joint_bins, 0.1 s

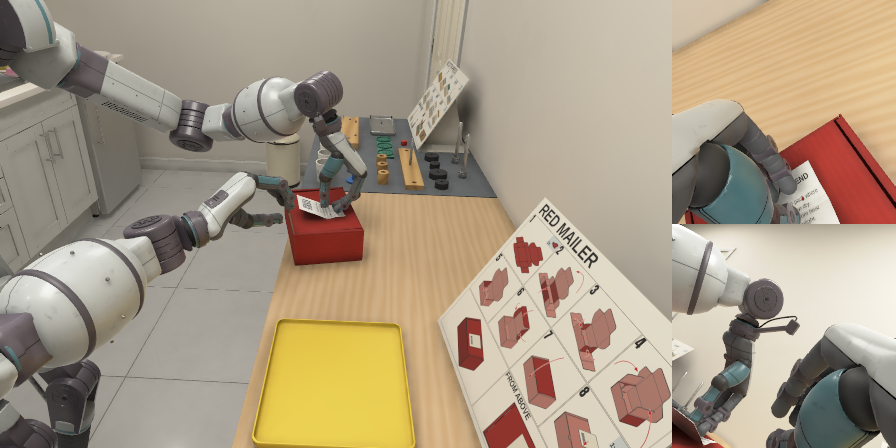R joints 64 43 -82 121 128 35 -77, 615 97 1030, 64 58 -51, 37 35 86, 14, tips 22 41 153, 30 75 155, 6 75 154. L joints 56 39 -31 99 42 -101 46, 705 280 964, -33 -11 -94, -90 -25 35, 11, tips 21 -43 153, 30 -73 155, 6 -74 155. Torso joints 524. Base. Camera 796 -752 1460, -7 88 -47, 100 9 3

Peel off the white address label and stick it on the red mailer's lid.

128 128 128 128 128 128 128 28 128 128 128 128 128 128 128 128 128 128 128 128 128 128 128 128 54 128 128 128 128 128 128 128 128 128 128 128 128 128
